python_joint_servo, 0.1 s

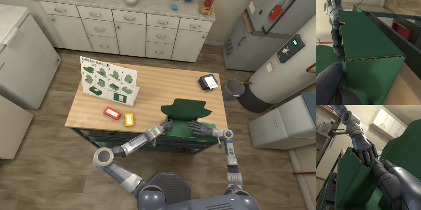R joints 48 41 -55 78 106 -77 -64, 496 -94 891, 0 64 -77, 26 74 62, 28, tips 49 106 74, 27 143 97, 4 154 102, -17 145 97, -40 123 84. L joints 53 97 -109 104 86 -14 -53, 545 116 915, 71 -1 -70, 2 100 0, 12, tips 10 -35 123, 21 -62 123, 5 -62 124, -13 -64 121, -28 -66 109. Torso joints 512. Base. Camera 158 255 1972, 45 -6 -89, 5 -99 9
right.servo_j([0.835, 0.714, -0.959, 1.354, 1.849, -1.350, -1.120])
right.gripper.move(0.028)
right.move_thumb(0.049, 0.106, 0.074)
right.move_index(0.027, 0.143, 0.097)
right.move_middle(0.004, 0.154, 0.102)
right.move_ring(-0.017, 0.145, 0.097)
right.move_little(-0.040, 0.123, 0.084)
left.servo_j([0.926, 1.688, -1.902, 1.815, 1.509, -0.248, -0.918])
left.gripper.move(0.012)
left.move_thumb(0.010, -0.035, 0.123)
left.move_index(0.021, -0.062, 0.123)
left.move_middle(0.005, -0.062, 0.124)
left.move_ring(-0.013, -0.064, 0.121)
left.move_little(-0.028, -0.066, 0.109)
torso.move(0.512)
base.move(0.000, 0.000, 0.000)

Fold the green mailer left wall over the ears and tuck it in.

right.servo_j([0.825, 0.707, -0.969, 1.316, 1.842, -1.353, -1.116])
right.gripper.move(0.029)
right.move_thumb(0.051, 0.104, 0.075)
right.move_index(0.027, 0.144, 0.097)
right.move_little(-0.042, 0.116, 0.092)
left.servo_j([0.920, 1.663, -1.919, 1.801, 1.486, -0.240, -0.921])
left.move_index(0.021, -0.061, 0.123)
left.move_ring(-0.012, -0.063, 0.121)
torso.move(0.516)
